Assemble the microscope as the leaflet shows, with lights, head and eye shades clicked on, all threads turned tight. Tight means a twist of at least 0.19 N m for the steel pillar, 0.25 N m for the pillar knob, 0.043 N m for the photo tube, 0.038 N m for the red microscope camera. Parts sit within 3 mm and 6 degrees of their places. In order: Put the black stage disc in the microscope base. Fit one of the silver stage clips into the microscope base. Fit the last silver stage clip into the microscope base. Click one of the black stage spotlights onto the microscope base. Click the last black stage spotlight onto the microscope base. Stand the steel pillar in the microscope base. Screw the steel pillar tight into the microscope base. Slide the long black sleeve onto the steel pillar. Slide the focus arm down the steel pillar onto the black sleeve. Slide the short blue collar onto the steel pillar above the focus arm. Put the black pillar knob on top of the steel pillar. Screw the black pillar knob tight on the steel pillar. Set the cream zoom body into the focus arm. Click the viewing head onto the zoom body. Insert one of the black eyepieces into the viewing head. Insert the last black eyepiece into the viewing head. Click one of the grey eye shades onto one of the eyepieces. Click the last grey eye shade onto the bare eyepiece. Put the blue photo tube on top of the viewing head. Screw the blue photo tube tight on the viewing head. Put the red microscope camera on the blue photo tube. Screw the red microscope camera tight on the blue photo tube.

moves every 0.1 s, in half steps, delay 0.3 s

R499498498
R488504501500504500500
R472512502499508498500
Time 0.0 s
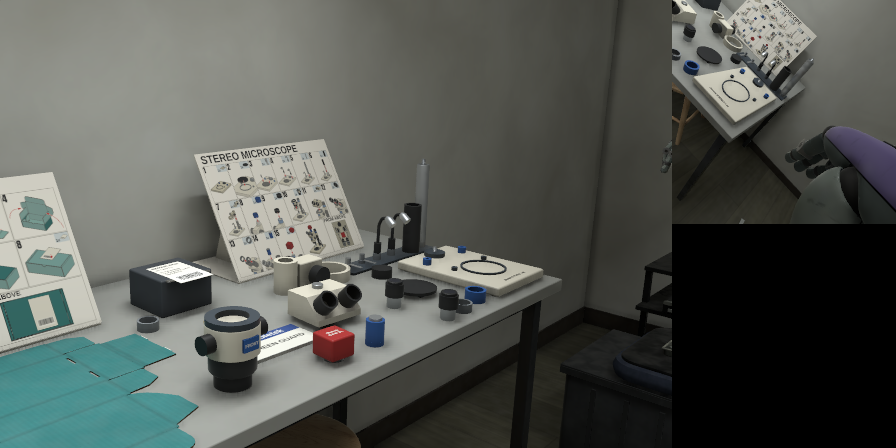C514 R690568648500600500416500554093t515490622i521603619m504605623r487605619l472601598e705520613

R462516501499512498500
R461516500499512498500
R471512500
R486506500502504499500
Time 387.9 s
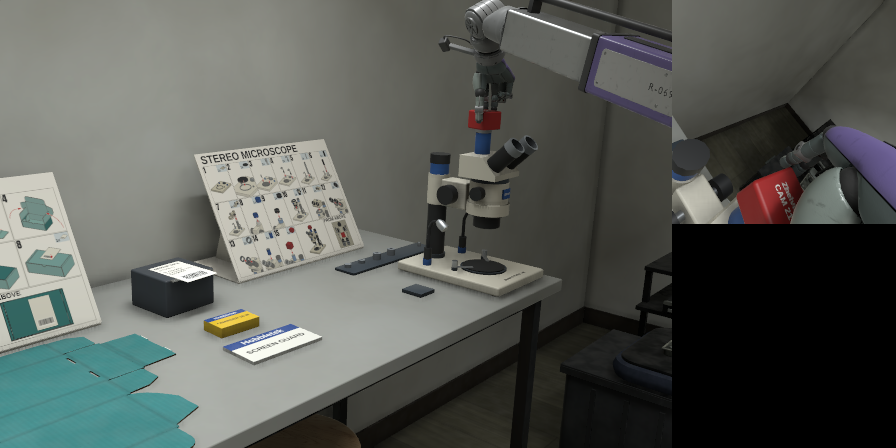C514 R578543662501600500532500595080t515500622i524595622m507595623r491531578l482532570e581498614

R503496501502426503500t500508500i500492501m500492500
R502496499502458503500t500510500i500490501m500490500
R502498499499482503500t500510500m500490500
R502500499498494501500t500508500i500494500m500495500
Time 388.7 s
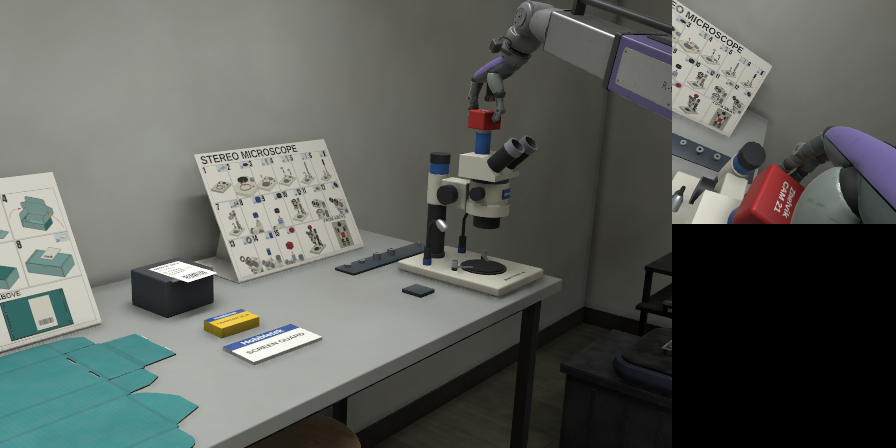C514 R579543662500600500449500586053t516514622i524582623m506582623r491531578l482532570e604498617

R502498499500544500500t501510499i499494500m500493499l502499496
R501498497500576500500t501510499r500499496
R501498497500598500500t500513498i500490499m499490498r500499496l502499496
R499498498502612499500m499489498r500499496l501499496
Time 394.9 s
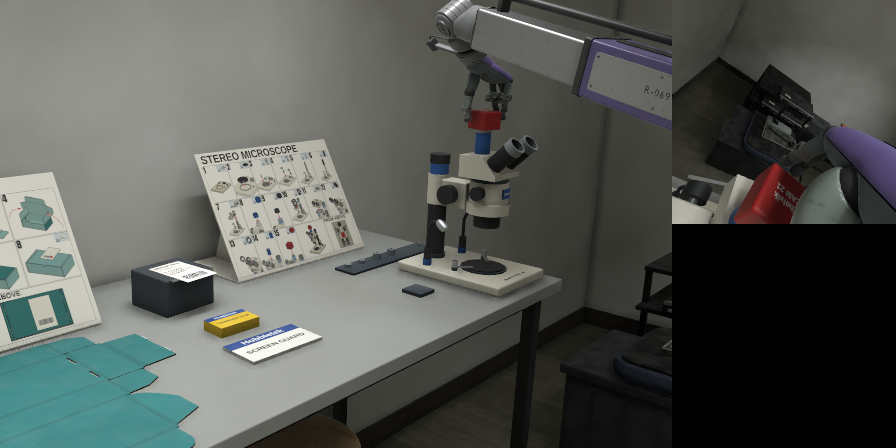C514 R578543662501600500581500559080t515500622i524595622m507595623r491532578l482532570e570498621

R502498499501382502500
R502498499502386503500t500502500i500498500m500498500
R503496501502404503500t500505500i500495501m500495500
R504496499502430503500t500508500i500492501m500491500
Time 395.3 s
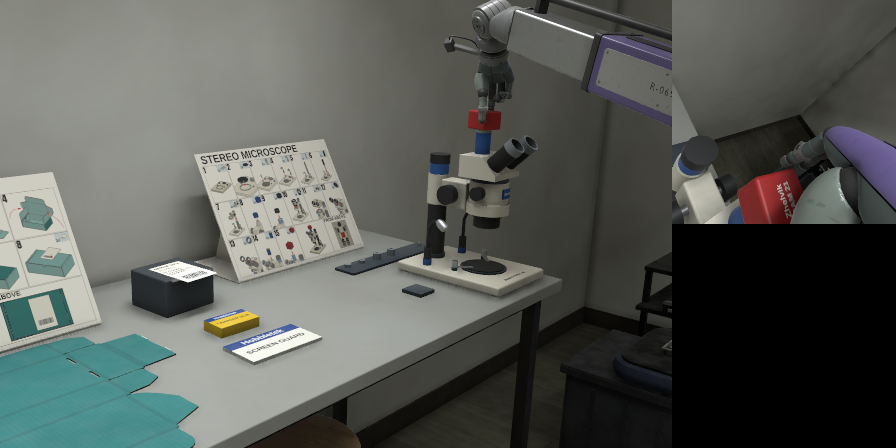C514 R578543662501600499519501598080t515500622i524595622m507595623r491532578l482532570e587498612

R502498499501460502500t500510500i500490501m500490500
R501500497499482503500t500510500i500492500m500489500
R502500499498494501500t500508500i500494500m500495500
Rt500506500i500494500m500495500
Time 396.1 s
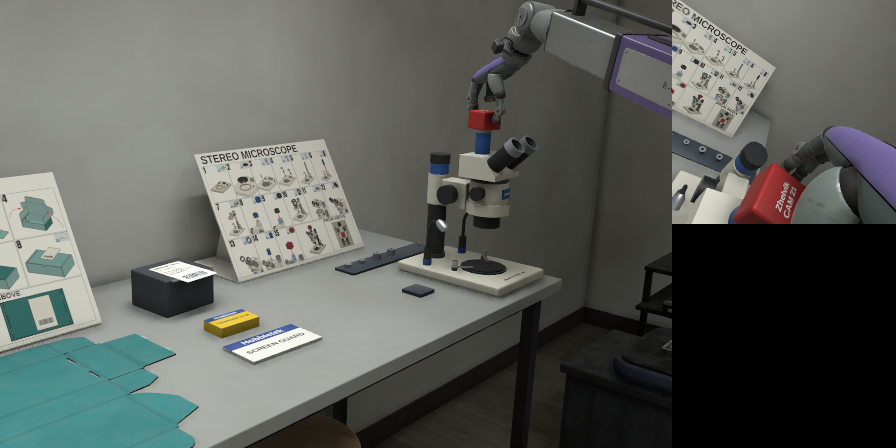C514 R579543662500600500447500585051t516515622i524581623m507581623r491532578l482532570e604498617

R501498497500578500500t500511498i499489499m499490498r500499496l502500496
R501498497500604500500t501513498m500489498r500499496l502500496
R501498497502616499500r500499496l501499496
R501498497502620499500t501510499i500493500m500493499l501500498
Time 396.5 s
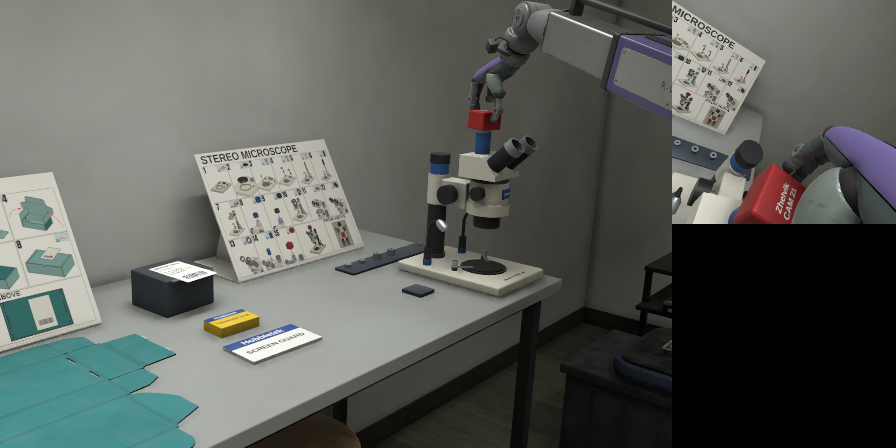C514 R578543662500600500460500592048t515515622i524578623m506578623r491531576l483531567e601498615

R501498497501620497500t500503500i500498500m499498500r500500501l500500501
R501498497501618497500t500500499i500501500m499501500r500501502
R499498498501598497500t500499500l500500502
R499498498501572497500i500501500m500501500
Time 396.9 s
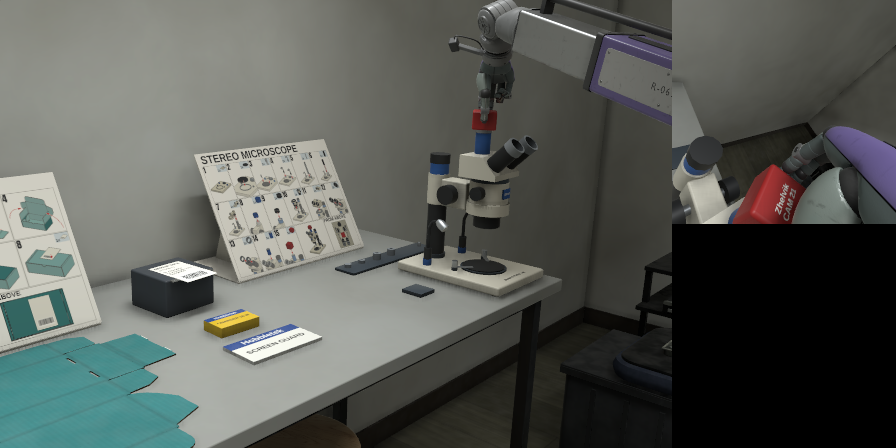C514 R579543662499600500532500595047t515515622i524577623m507578623r491530572l484530562e585498613

R501498497499540498500t500499500
R501498497499516498500t500497500i500503500m500502500
Rt500494500i499508500m500508499r500500501l500500502
Rt500491500i500511499m500512499r500500502l499501504
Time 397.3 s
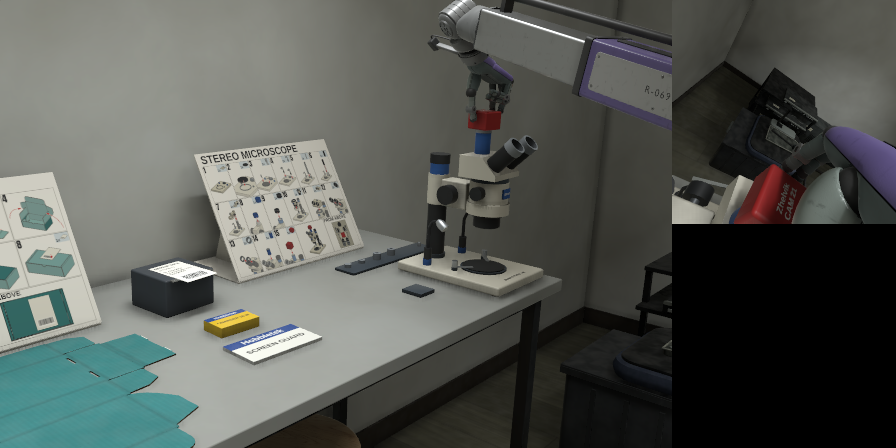C514 R579543662500600501584500554051t515513622i524579623m506580623r491530574l483531564e569498622

Rt500489500i500511499m500512500r500501503l499501505
Rt500491500i500508498m500508500l499502504
Rt500496500l500501502
Rl500501502
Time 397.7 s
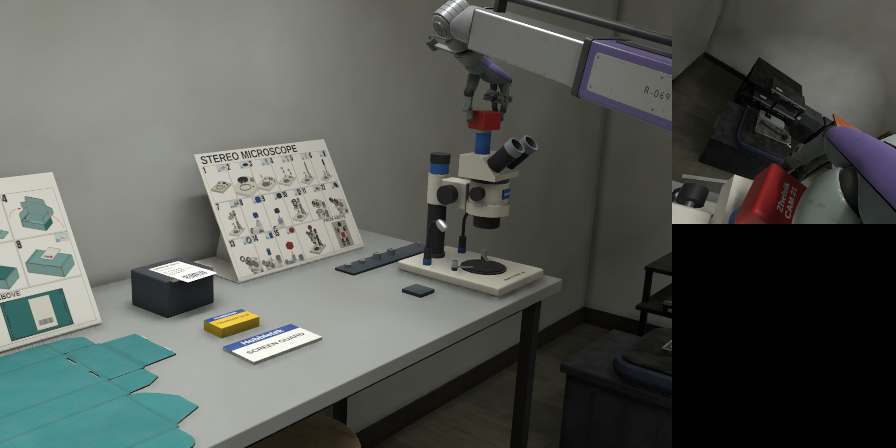C514 R578543662501600500588499548065t515507622i523587623m506588623r491531575l483531565e568498624

R502498499500502500500
R502498499500496500500
R502498499500474500500
R503498498500448500500l500500501
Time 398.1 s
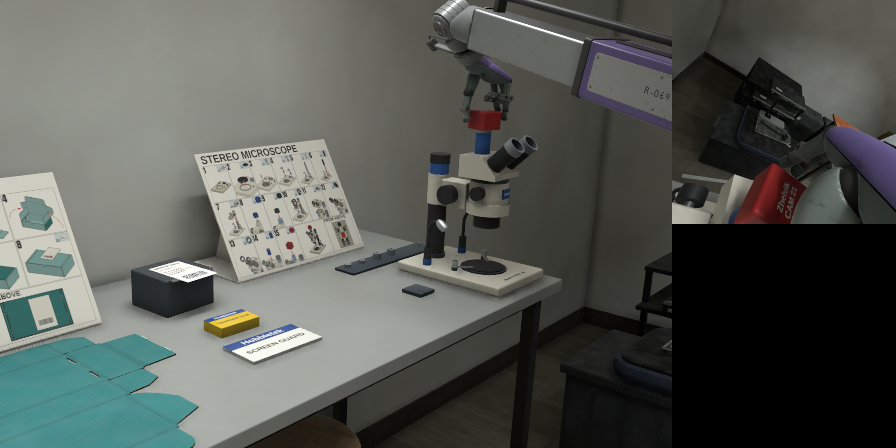C514 R578543662501600500588499548081t515499622i524595622m506596623r491532578l482532569e568498624

R503498498499416503500
R503498498499394503500
R503498498501386502500
R501498497503384501500
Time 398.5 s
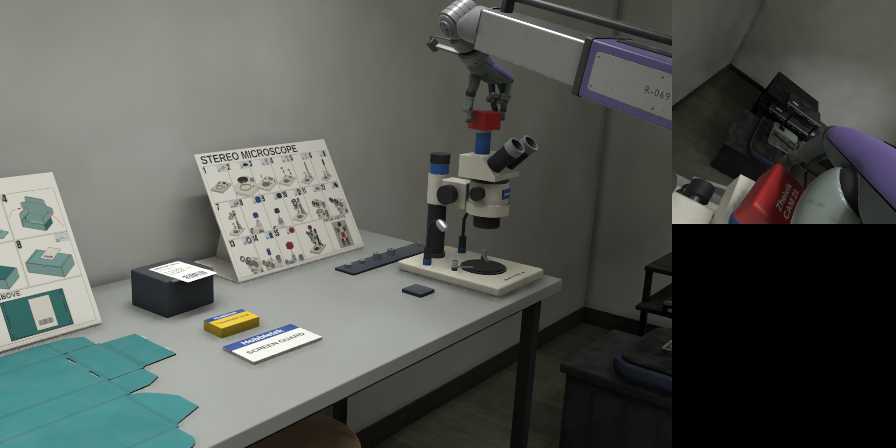C514 R578543662501600500574499567081t515499622i523595622m506596623r491532578l482532570e571498621

R502498499501384502500
R502496499501390502500t500502500i500498500m500497500
R504496499502410503500t500506500i500494501m500494500
R503496501502436503500t500509500i500492501m500491500
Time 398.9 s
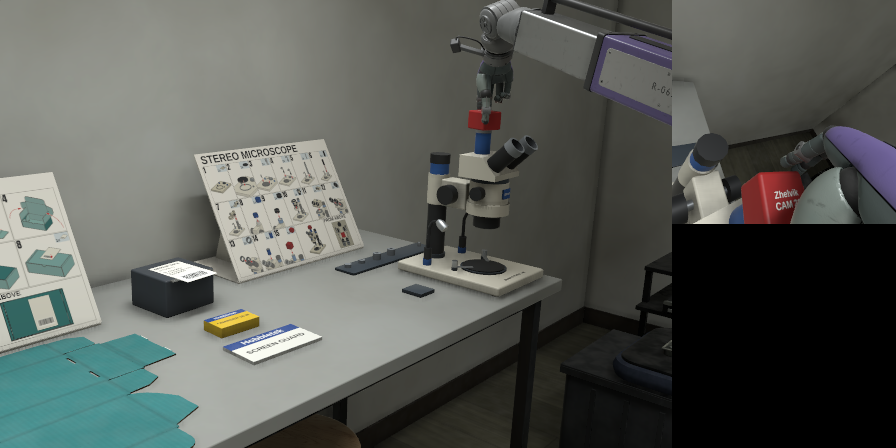C514 R578543662501600499506500600081t515499622i523595622m506596623r491532578l482532570e588498612

R503498501499464503500t500511500i500490501m500489500
Rt500509500i500491500m500489500
R501500497501496502500t500507500i500493500m500495500
R501498497501498502500t500505500i500495500m500496500
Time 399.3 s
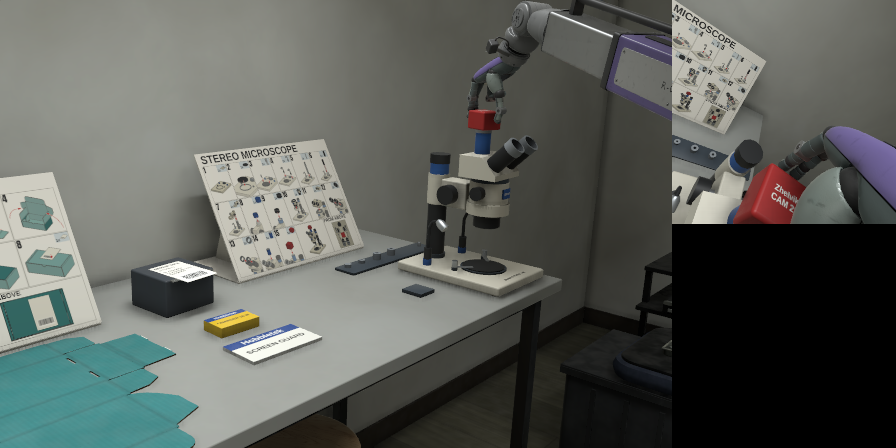C514 R579543662501600501451500587066t515506622i523588623m506588623r491532578l482532570e602498616

Rt500497500i500497500
R502498499500504500500t500502499i500494500m500495499r500499497l501500498
R502498499500526500500t500509499i500492500m500492499r500499496l501499496
R501498497500552500500t501511499i499492500r500499496l502499496
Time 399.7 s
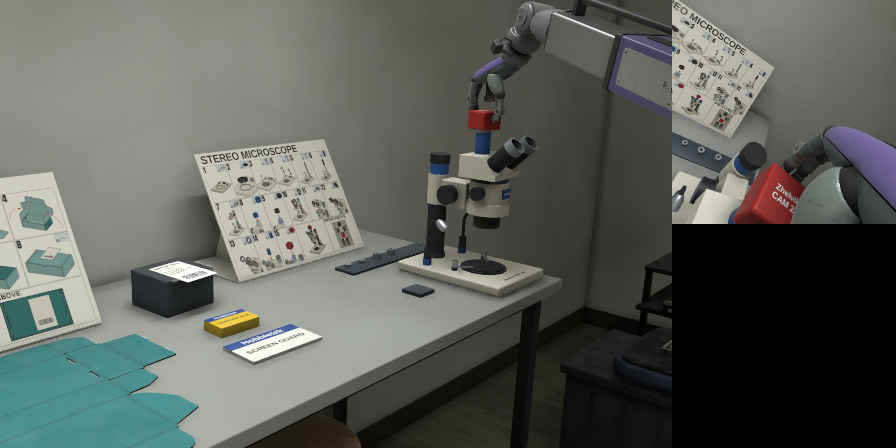C514 R579543662500600501448499585050t515515622i523580623m506580623r491532578l482532570e604498616

R501498497500584500500t501513498i499489499m500490498r500499496l502499496
R501500497500606500500i499489499m500490498r500499496l502500496
R501500497500618500500r500499496l501499496
R501498497501618497500t500508499i499493500m500494499r500500498l501500499
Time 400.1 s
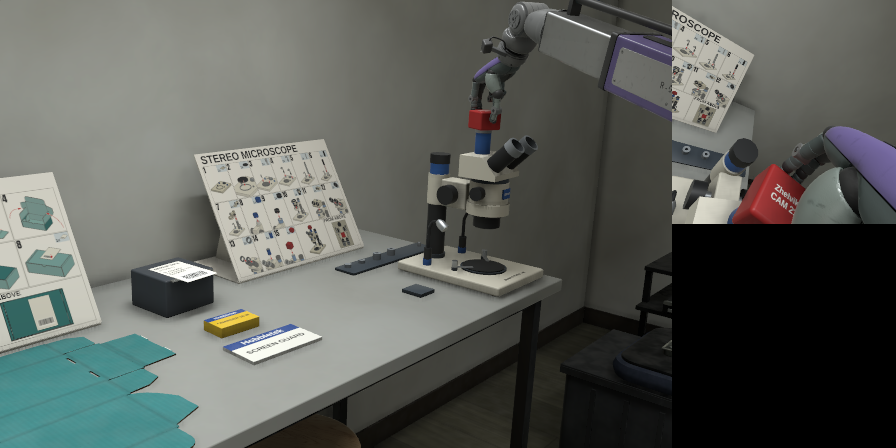C514 R579543662500600500469500595048t515515622i524578623m506578623r492531575l483531566e601498614

R499498496501620497500t500502500i500499500m500499500r500500501l500500502
R498498497501612497500t500499500i500501500m500501500r500501502
R499498498499594498500i500501500m500501500
R499498498499566498500i500501500m500501500
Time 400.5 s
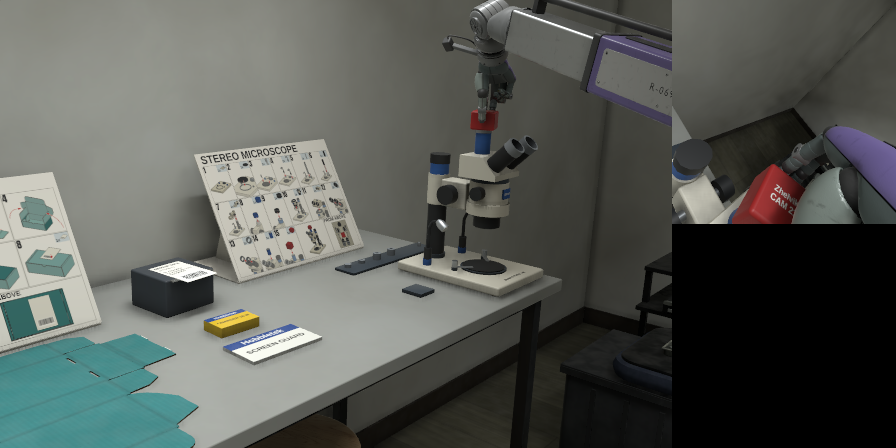C514 R579543662500600500546500589048t515514622i524577623m507577623r492530571l484531562e584498613

R502498499499536498500t500499500l500500501
Rt500496500i500503500m500503500
Rt500493500i500508500m500509500r500500502l500500503
R501498497t500490500i500511499m500511499
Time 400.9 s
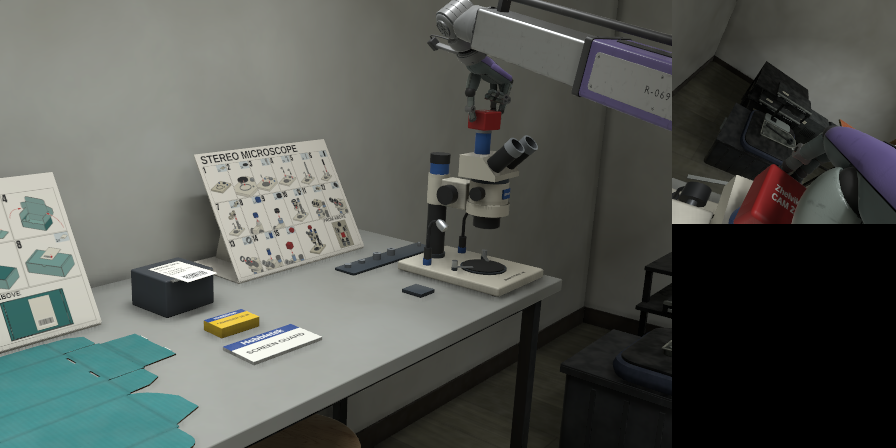C514 R579543662500600500587500549051t515514622i524580623m507580623r492531574l483531564e569497623

Rt500489500i500511499m500511500r500501503l500500503
Ri500508499m500507500l500501502
Rt500497500l500501502
hold
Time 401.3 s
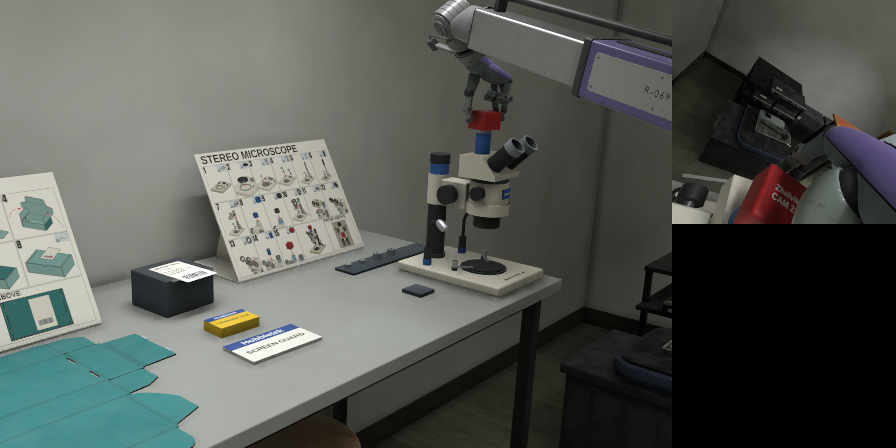C514 R578543662500600500588500548070t515504622i524589623m507590623r492531576l483531566e568498624

Rl499501502
R502498499500502500500
R502498499500490500500l500501502
R502498499500468500500
R502498499500438500500
R502498499501410502500l500500501
